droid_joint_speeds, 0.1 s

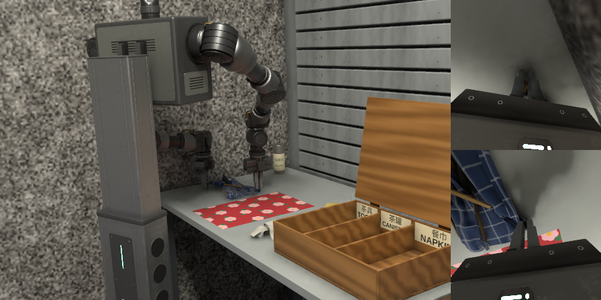R joints 65 0 -119 51 -50 -4 92, 536 -78 28, 4 4 -100, 82 -58 1, 7. L joints 13 -6 -18 74 37 -87 88, 475 157 18, 0 0 -100, 96 27 0, 9. Torso joints 943. Base. Camera -1255 -1229 639, 79 58 -21, 58 -81 -6

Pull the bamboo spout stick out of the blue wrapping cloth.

[0.00, 0.00, 0.00, -0.01, 0.00, 0.00, 0.00, 0.93, -0.04, 0.04, 0.00, 0.09, 0.05, -0.04, 0.02, 1.00, 0.000, 0.000, 0.000, 0.00]
